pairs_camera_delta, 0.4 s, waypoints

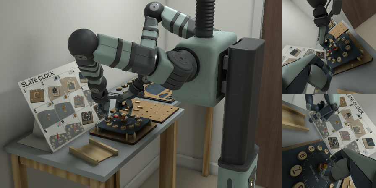R -73 89 1724, 1 94 34, -97 -7 23, 15, tips 12 20 105, 13 58 105, 5 36 61, -8 34 55. L -141 95 1599, -1 94 34, -6 34 -94, 0, tips 18 -37 67, 14 -40 105, 5 -36 62, -8 -34 55. Base. Camera 741, 0 -94 -34

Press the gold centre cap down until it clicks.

R: position x=+7 y=-29 z=+11 grip=+13 thumb thumb_x=+0 thumb_y=-10 thumb_z=+0 index index_x=+0 index_y=+10 index_z=+0 middle middle_x=+0 middle_y=+0 middle_z=+1 ring ring_x=+0 ring_y=+0 ring_z=+0 | L: position x=+17 y=-10 z=+28 rotation rx=+0.6 ry=+3.5 rz=+1.4 thumb thumb_x=+0 thumb_y=+0 thumb_z=+0 index index_x=+0 index_y=+0 index_z=+0 middle middle_x=+0 middle_y=+0 middle_z=+0 ring ring_x=+0 ring_y=+0 ring_z=+0 | base forward=+0 left=+0 turn_left=+0.0
